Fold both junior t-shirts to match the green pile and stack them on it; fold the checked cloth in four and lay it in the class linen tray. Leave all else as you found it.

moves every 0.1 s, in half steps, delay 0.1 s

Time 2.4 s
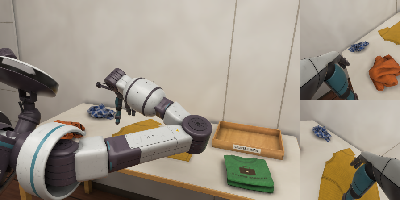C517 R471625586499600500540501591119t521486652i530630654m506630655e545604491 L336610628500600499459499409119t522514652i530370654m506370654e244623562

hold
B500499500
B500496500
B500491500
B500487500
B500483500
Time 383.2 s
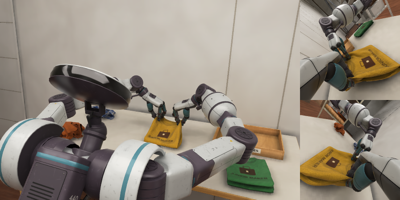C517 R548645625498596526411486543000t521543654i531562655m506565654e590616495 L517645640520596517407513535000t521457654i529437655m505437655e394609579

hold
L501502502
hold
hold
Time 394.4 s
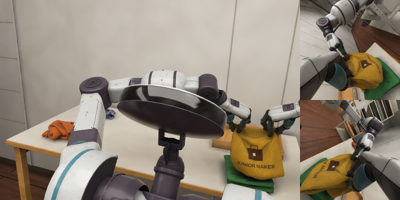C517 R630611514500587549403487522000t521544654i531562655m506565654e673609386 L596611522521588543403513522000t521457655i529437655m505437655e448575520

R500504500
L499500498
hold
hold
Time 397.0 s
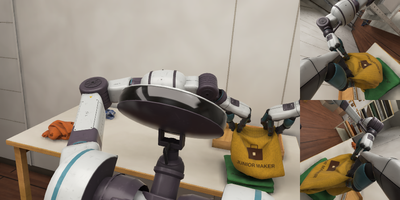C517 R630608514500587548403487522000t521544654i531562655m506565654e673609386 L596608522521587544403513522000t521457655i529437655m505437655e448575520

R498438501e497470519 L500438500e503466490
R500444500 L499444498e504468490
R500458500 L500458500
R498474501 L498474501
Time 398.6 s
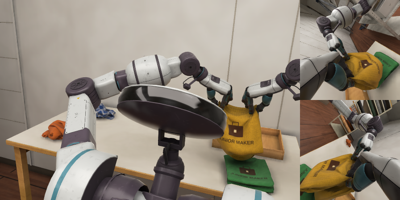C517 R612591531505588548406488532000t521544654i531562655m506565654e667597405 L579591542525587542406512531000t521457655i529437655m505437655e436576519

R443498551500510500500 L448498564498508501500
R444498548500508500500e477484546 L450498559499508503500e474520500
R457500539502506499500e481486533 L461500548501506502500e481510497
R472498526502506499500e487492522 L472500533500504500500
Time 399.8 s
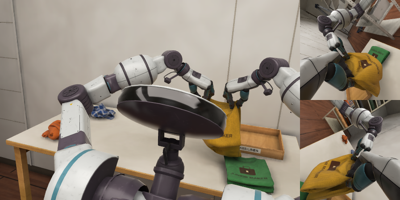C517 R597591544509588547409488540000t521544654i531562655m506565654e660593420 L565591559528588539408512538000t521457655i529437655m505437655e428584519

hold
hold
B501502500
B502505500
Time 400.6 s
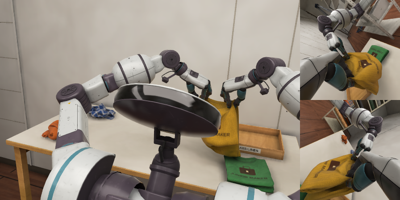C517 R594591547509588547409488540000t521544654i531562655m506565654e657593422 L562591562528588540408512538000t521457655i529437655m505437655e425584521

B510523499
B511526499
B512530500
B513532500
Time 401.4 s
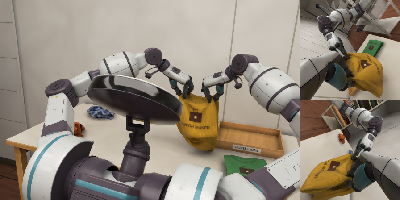C517 R575591567509588547409488540000t521544654i531562655m506565654e639593441 L544591581528588539409512539000t521457655i529437655m505437655e407584541

B516538500
B516538499
B515538499
B514537500
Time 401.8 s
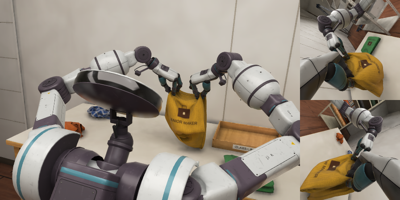C517 R563591580510588547409488540000t521544654i531562655m506565654e626593454 L531591594528588539409512539000t521457655i529437655m505437655e395584554

B514536500
B514534500
B513532499
B512529499
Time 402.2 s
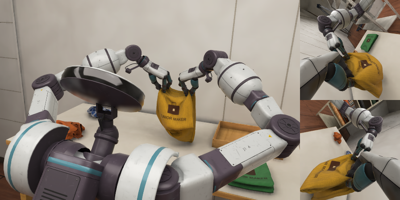C517 R551591592510588547409488540000t521544654i531562655m506565654e614593466 L519591606528588539409512539000t521457655i529437655m505437655e383584566

B511527500
B510524500
B508520500
B507517500
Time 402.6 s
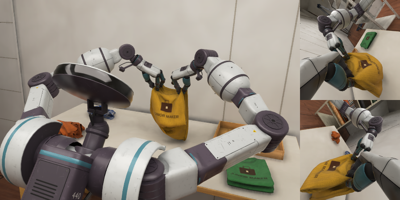C517 R543591601510588547409488540000t521544654i531562655m506565654e606593475 L511591615528588539409512539000t521457655i529437655m505437655e374584575

B505513500
B504509499
B502505500
hold
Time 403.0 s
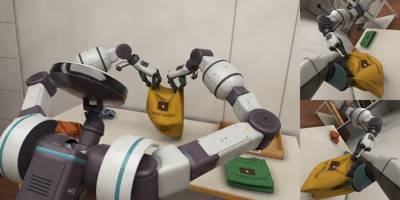C517 R539591605510588547409488540000t521544654i531562655m506565654e601593479 L508591619528588539409512539000t521457655i529437655m505437655e370584580

R501500497
hold
hold
hold
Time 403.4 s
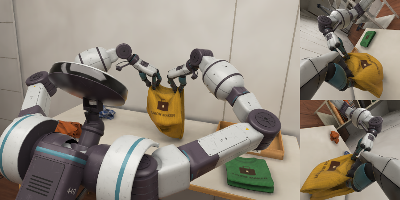C517 R539591604510588547409488540000t521544654i531562655m506565654e601593479 L508591619528588539409512539000t521457655i529437655m505437655e370584580

hold
hold
hold
hold
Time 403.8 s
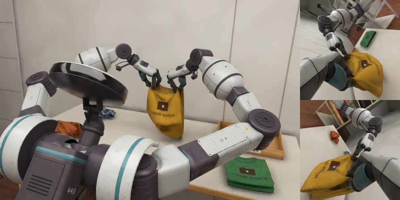C517 R539591605510588547409488540000t521544654i531562655m506565654e601593480 L507591619528588539409512539000t521457655i529437655m505437655e370584580

hold
hold
hold
hold
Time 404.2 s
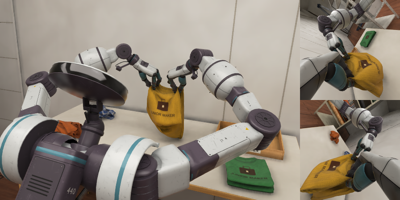C517 R539591605510588547409488540000t521544654i531562655m506565654e601593480 L507591619528588539409512539000t521457655i529437655m505437655e370584580

hold
hold
hold
hold
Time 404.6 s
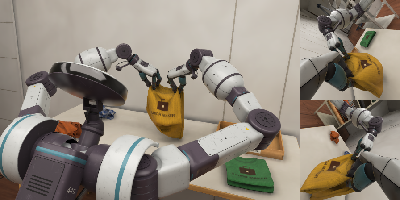C517 R539591605510588547409488540000t521544654i531562655m506565654e601593479 L507591619528588539409512539000t521457655i529437655m505437655e370584580

hold
hold
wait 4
R502482506502502499500 L502482506502498499500
R504464511504504499500 L506464510504498499500
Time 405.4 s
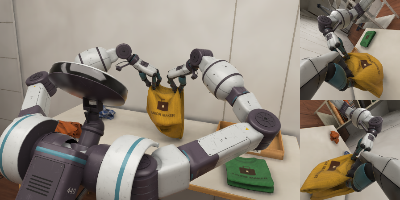C517 R539591605510588547409488540000t521544654i531562655m506565654e601593480 L508591619528588539409512539000t521457655i529437655m505437655e370584580

R506446515504504499500 L508446514504498499500
R507438519506504498500 L509440518506496498500e520468496
R511434522507506495500 L511436522506494498500e521460494
R509436522507506495500 L510434520506494498500
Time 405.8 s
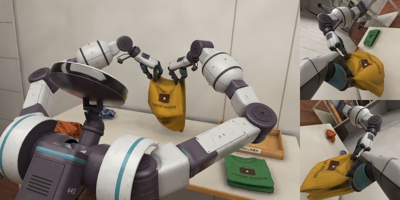C517 R541579609512586550410488543000t521544654i531562655m506565654e598588483 L509579623528586543408512537000t521457655i529437655m505437655e373579580

R508434520506506498500e480458515 L510434520507496497500
R508436520506506498500 L510436520508496499500e526470494
R509434522507506495500 L511438522506494500500e527462491
R508434520507506495500 L509432518507494497500e525464492
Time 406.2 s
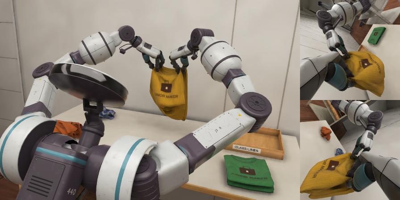C517 R543565614517584552412488546000t521544654i531562655m506565654e594579486 L512565628528583548407511534000t521457655i529437655m505437655e380572579

R506448515506506498500 L509450516506496498500e523472493
R506460515506504498500 L506458515506496498500e519476494
R504478509 L506478509e512488497
L501492504
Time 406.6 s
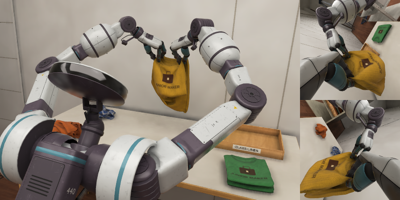C517 R544554617520581555413488548000t521544654i531562655m506565654e589572489 L513554631527581551406511532000t521457655i529437655m505437655e385565577

R502500499
hold
hold
hold
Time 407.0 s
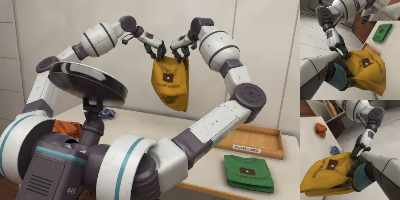C517 R544554617520581555413488549000t521544654i531562655m506565654e589571489 L513554631527581552406511532000t521457655i529437655m505437655e385565577

hold
hold
R502500499
hold
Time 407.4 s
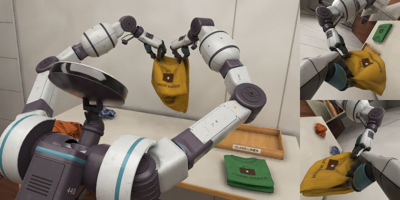C517 R545554617520581555413488549000t521544654i531562655m506565654e589572489 L513554632527581552406511532000t521457655i529437655m505437655e385565577

hold
hold
hold
hold
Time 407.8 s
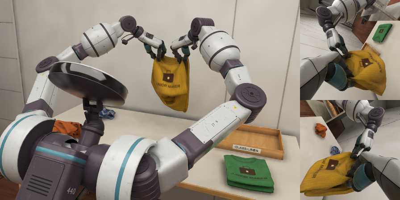C517 R545554617520581555413488549000t521544654i531562655m506565654e589572489 L513554631527581552406511532000t521457655i529437655m505437655e385565577

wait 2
Rt502519494i498488495m500496498
Rt502516496i498490497m500497499
Rt502514496i498492497
Rt502512497i498493498m500498500
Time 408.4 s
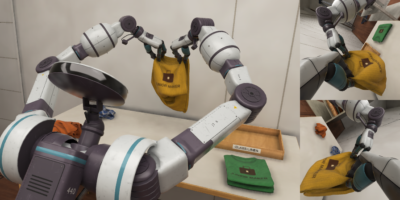C517 R545554617520581555413488549000t520543654i531562655m506565654e589572489 L513554631527581552406511532000t521457655i529437655m505437655e385565577

Rt502510497i499492497m500498499
Ri499493497
Rt502510498
hold
